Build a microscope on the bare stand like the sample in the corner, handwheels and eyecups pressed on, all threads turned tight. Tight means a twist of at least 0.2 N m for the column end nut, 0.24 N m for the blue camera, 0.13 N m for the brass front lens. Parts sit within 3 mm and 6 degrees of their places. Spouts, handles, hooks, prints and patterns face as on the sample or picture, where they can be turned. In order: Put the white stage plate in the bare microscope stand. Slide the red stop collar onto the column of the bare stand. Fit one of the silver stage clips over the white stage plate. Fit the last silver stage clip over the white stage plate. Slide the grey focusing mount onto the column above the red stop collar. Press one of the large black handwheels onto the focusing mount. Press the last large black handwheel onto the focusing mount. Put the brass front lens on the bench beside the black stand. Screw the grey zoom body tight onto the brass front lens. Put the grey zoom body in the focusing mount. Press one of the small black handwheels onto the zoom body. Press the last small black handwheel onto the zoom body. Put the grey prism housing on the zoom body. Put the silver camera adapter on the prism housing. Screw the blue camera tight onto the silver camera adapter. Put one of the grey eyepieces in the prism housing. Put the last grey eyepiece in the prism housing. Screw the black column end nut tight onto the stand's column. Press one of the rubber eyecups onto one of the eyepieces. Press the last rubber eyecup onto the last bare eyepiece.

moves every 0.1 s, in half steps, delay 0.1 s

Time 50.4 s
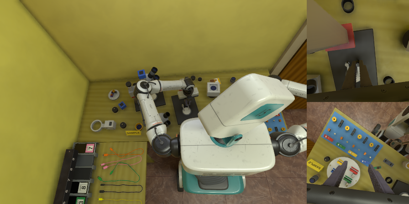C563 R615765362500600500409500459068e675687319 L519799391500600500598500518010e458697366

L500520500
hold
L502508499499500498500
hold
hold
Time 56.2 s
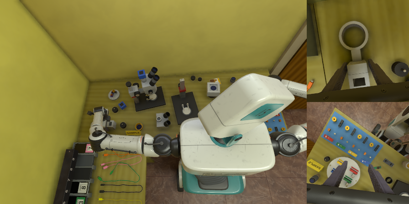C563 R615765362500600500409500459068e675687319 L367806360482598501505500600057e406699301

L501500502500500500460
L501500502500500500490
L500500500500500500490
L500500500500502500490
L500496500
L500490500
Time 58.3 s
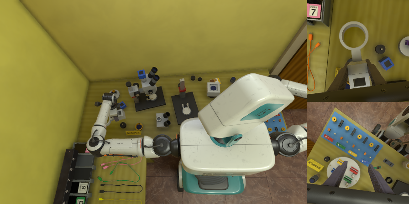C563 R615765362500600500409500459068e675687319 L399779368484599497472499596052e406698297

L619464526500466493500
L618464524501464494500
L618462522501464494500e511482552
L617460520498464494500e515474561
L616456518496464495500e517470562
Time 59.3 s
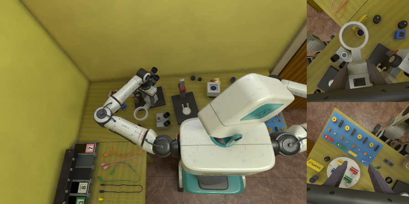C563 R615765363500600500409500459068e675687319 L462757380496599487417504556052e417686331

L607448533497458500500e561458575
L606446538498456501500
L602446544500456503500
L600446548498456504500
L599448549498456504500
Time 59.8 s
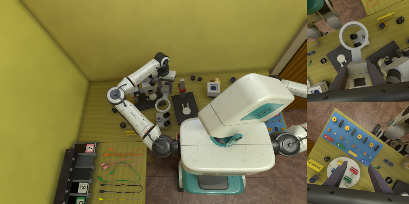C563 R615765362500600500409500459068e675687319 L491743391500599483402503518052e436676351

L596452548500456503500
L587464543500460503500
L573478535500468503500e573484531
L547504523498480501500e549492519
L522522513500490500500e520506510
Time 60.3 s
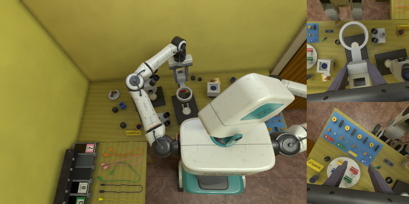C563 R615766363500600500409500459068e675687319 L512736401502598481401500485052e457671361

L506520505
L501506502500498500500
hold
hold
L498502497
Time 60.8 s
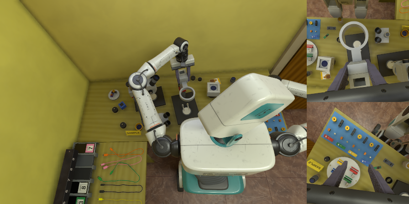C563 R615766362500600500409500459068e675687319 L513739402503598481401500483052e457672362

L498506494502500499500
L499512496
L499514498
L500512500
L500510500
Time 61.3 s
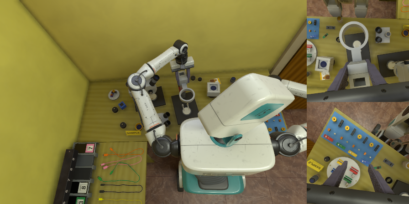C563 R615766363500600500409500459068e675687319 L513743401503598482401500483052e456674362

L500508500
L500508500
L500508500
L500506497
L500504497
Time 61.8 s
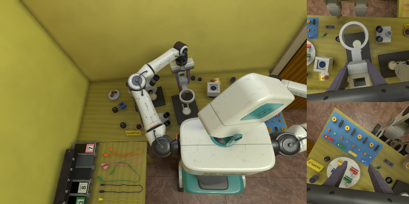C563 R615766363500600500409500459068e675687319 L513745401503598483401500483052e455675362

hold
hold
hold
L500514497
L500534497
L499550498
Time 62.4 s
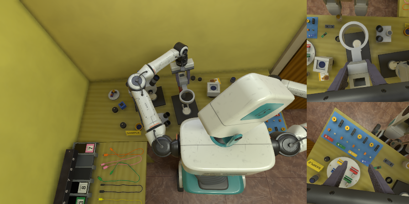C563 R615766362500600500409500459068e675687319 L513748401503598483401500483052e455677362

L500558497
L500562497
L500562497
L500554497
L500544497
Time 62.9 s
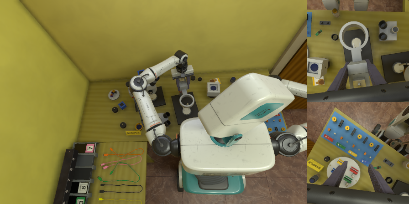C563 R615766363500600500409500459068e675687319 L513765401503598482401500483052e456685364

L500534497
L500524497
L500512497
hold
hold
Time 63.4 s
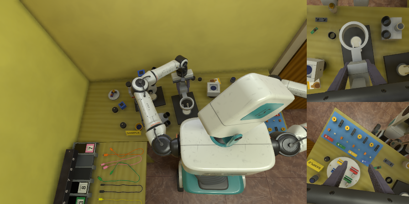C563 R615766362500600500409500459068e675687319 L513771401503598482401500483052e456687365

L500502497500500500512
L499500498
hold
hold
hold
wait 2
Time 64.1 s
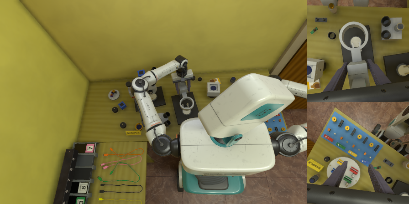C563 R615766362500600500409500459068e675687319 L513771401503598482401500483064e456687365

hold
L500470500
L500436500
L501404502e496450488
L496388498e496442485
L476394491501494502500
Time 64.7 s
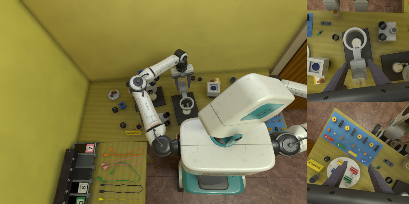C563 R615765362500600500409500459068e675687319 L512752401503598483401500483064e455678362

L451418481502488503460
L419468471502480503500
L393516460504474505500
L382538456505472506500
L383540457505472506500
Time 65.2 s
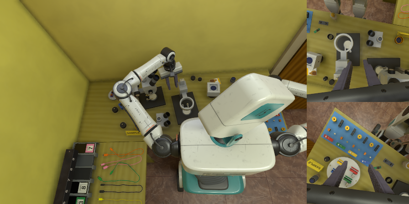C563 R615766362500600500409500459068e675687319 L489746392502599488407498464024e434675348

L383540457505472506500
L383542457505472506500e427524415
L383542457504472505500
L385542456504474505500
L385546456504476505500
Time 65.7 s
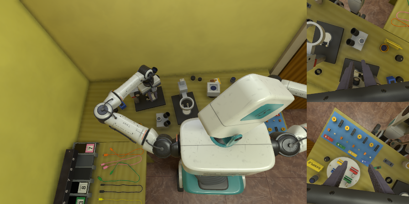C563 R615765362500600500409500459068e675688319 L457757381501600493420497440024e413684324

L386548458505478504500
L387550459505478504500
L386552460502478503500
L387554462501480502500
L389554461504480502500
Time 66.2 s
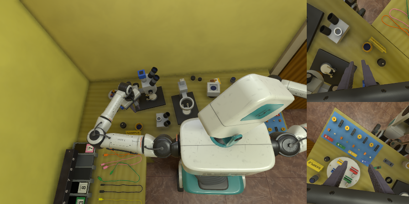C563 R615765362500600500409500459068e675688319 L426772369500600497434498425024e406697299

L389554461504480502500
L393556463504482502500
L409558468503484500500
L426556475501486502500
L455552486501492502500
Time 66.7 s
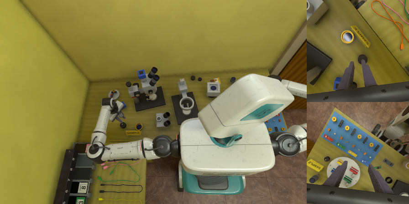C563 R615765362500600500409500459068e675688319 L399787360501600500447500415024e406701287

L481546494
L494526499
hold
hold
hold
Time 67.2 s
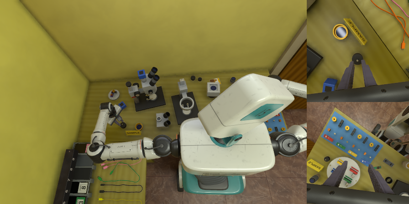C563 R615765362500600500409500459068e675688319 L397793359500600500448500415024e406701289

hold
L503516500500498500500
L503532500
L503538500
L500536500
L500530500
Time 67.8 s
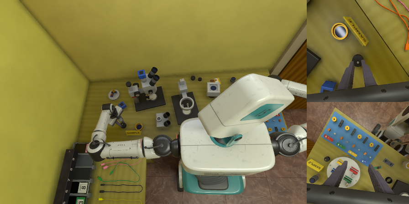C563 R615765362500600500409500459068e675688319 L397800359500600500449500414024e406700292

L500522500
hold
L500502500
L500500500500500500476
hold
hold
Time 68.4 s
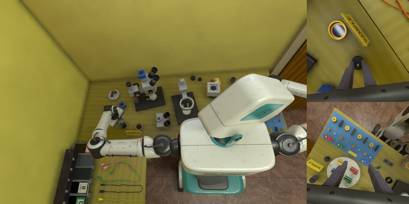C563 R615765362500600500409500459068e675688319 L397804359500600500449500414024e406700294

hold
hold
hold
hold
L500496500
L500488500
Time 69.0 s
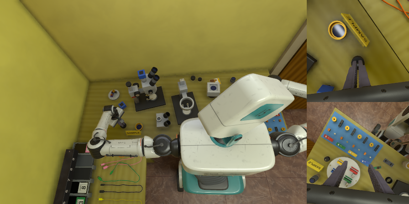C563 R615765362500600500409500459068e675688319 L397804359500600500449500414006e406700294

L501478502e498496491
L500472500e499496488
L499468498e499498486
L500468500e499498486
L500480500
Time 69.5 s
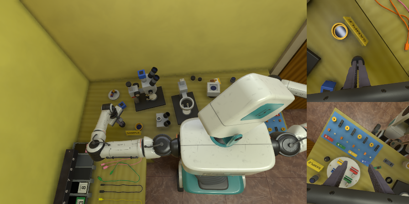C563 R615765362500600500409500459068e675687319 L397796359500600500449500414006e406699290

L500494500
hold
hold
R477490502498510507497 L522482503502504496500
R450478507494522515500 L546460505506508488500
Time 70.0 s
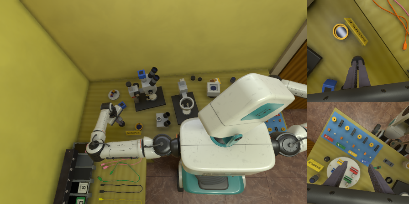C563 R613765363498600499408498462068e675687320 L399794360501600501448501415006e406699289

R427468509490532523500 L569444509507510480500
R410460512486540528500 L586432511509514476500
R398454514481544529500 L597424513511516474500
R394450514479546528500e474484542 L600420510510516473500
R394450514475546531500e471484539 L601418512511516472500
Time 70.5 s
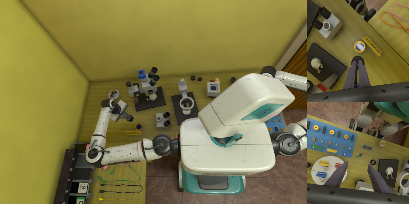C563 R588753366473596490404472501065e669683331 L422775362523597509440521423006e406700282

R395448516473544530500e472486536 L602416514514516472500
R395448516470544527500 L602416514516516471500
R395448516468542527500 L601416512516514471500
R396448515465540526500 L600416513517514472500
R396448515462538526500 L600416513518514474500e500508507
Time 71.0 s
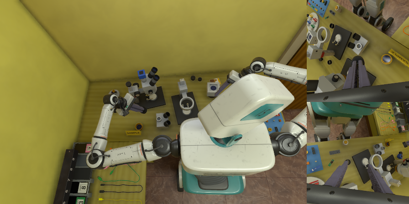C563 R559739370444580481423458548065e660681342 L450752366548586517438547437006e407702280

R396448515461536524500 L602414514518514474500e498508511
R395448516458534524500 L600414513518514474500
R394446514455532523500e453508540 L597416513518512474500
R394446514454530522500e450510540 L594418512519512476500
R394448514453526520500e447518539 L584426509519510478500
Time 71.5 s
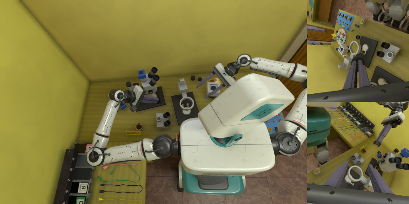C563 R530724374422556473452473584065e647683353 L477728369568569524445570455006e406701285

R395452513453524520500e441520539 L572436509517508480500
R403462507460518517500 L555450507512506483500
R415474503468514514500 L539464506509504488500
R435490496480508510500 L521482502
R454502492491504504500 L507494500
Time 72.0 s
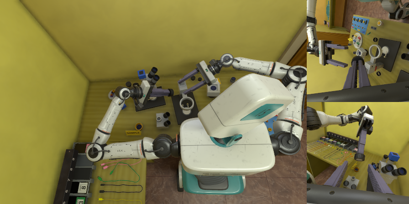C563 R505715376411535470467499594065e632689362 L491716371577558527452580465006e406700289

R475506494 L500498500502500499500
hold
L500502500
hold
hold
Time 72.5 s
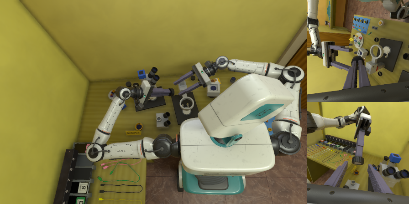C563 R502716375411534470468500595065e630689363 L491716371577557527452581466006e406700289

hold
R485506494
R470510487502498499500
R462514486
R464514489
R474510492
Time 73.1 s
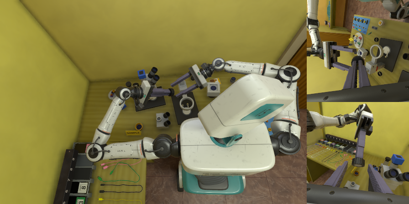C563 R496719372412535469467500594065e624690365 L491716371577557527452581466006e406700289

R484506495
hold
hold
R500500500
R500500500500500500460
R500500500500500500460
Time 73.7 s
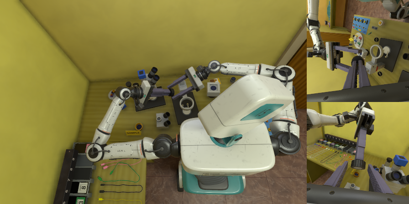C563 R493720371411535469467500594065e622690365 L491716371577557527452581466006e406700289

R500500500500500500460
hold
R500500500500500500460
R500500500500500500460
R500500500500500500490
R500500500500500500490
R500500500500500500490
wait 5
L500500500500500500516
hold
hold
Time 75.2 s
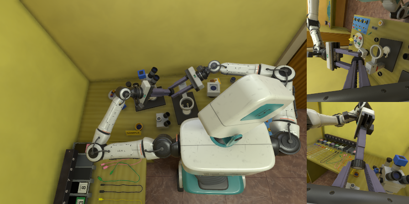C563 R492720372411535470467500595044e622690365 L491716371577557527452581466006e406700289

hold
hold
hold
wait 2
R520514507 L478486494501500502500
R543532518500500497500 L463478490505504504500
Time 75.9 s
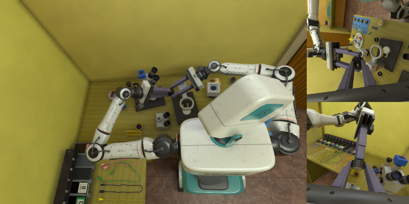C563 R494721372411535470467500595044e624691365 L489715370577558527452581466022e406700288

R563550528501500494500e537514490 L473496500520512510500
R575564537500500490500 L489522516536522518500
R581574545501502482500 L501540524542526523500
R577578550502504473500 L508546527544528525478
R559570556504506462500 L510548527545530527500
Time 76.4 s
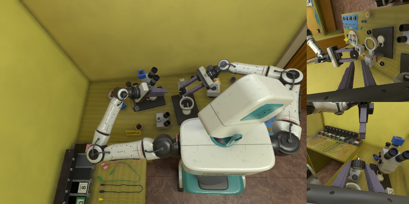C563 R514739383416547472469503595044e633694362 L486721374573561531435576502022e406701288

R545564561509510451500 L511550529545530527500
R557564563511512452500 L511550529542528526500
R571568562513512460500 L511550529542530526500
R555572557511510472500e480480503 L515550531541530529500
R522572546510508480500e467498509 L515552531541530529500
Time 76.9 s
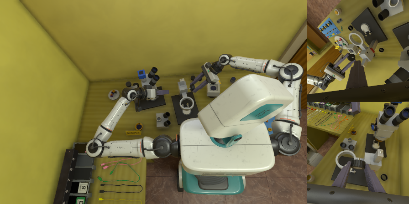C563 R529757399438577484480504598044e626683363 L490735382566565536427547549000e406698294

R498560534509506486500 L511552529541532529500
R491544522507504490500 L511550529540532530500
R493522510 L516548528538530531500
R498508504502502499500 L514550529538532531500
L514550529538532531500e508490541
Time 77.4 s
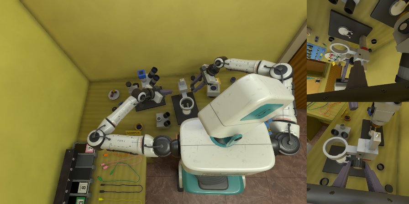C563 R529767405444582490484500599044e620685365 L494749391559569542440502580000e406696304

L514550529535532531500e509490543
L513548528534532532500e512488546
L511546529534532532500e512494546
L511540524529528529500
L510536520524522525500
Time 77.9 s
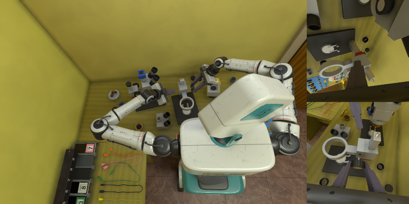C563 R529767405444582491484500599044e620685365 L497762398552571548472462588000e409694316

L508528517519518518500
L506522511512514513500
L504510505508506507500
hold
L500500500
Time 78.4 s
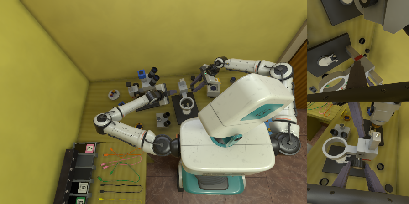C563 R528767405443582491484500599044e620685365 L499767401550571550485450585000e411694321

hold
hold
R497498500 L506500501
R494498502503500500500 L508500501
R494498502 L511500502
R493500500502498499500 L512500503
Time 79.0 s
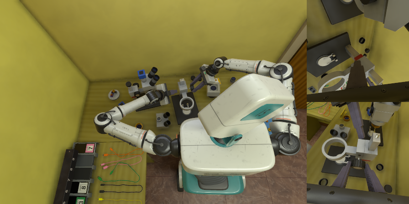C563 R528767405443582492484499599044e620685365 L500767401550571550485450585000e412694323

R494500499 L512500503501500502500
R494500499 L510500503
R494500499 L511500502
R494500499 L508500501
R492500499 L504500502
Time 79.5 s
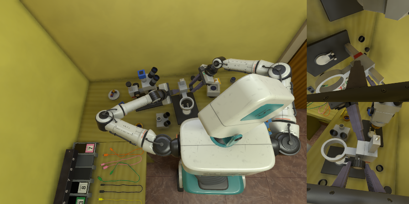C563 R526767405444582491483499599044e618685366 L504767402549571551486449585000e413695326

R492500499
R492500499 L500500500
R492500499
R490498497
R492498499
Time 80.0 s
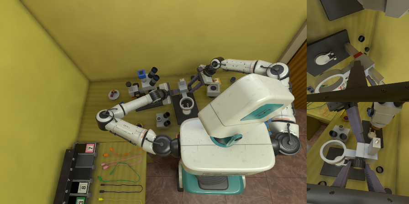C563 R524767404444582491483499599044e616685366 L504767402549571551486449585000e413695326

R490498497
R492498499
hold
hold
R493500498 L506500501
R489500498500500500500 L510500503
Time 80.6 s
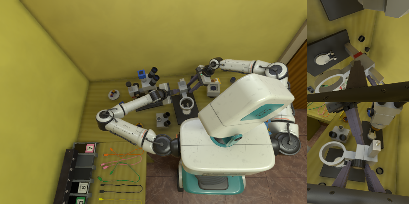C563 R522767404444583491483499599044e615685366 L504767402549571551486449585000e413695326

R483500498 L511500502
R479500496 L515500504
R478500497 L517500502
hold
hold
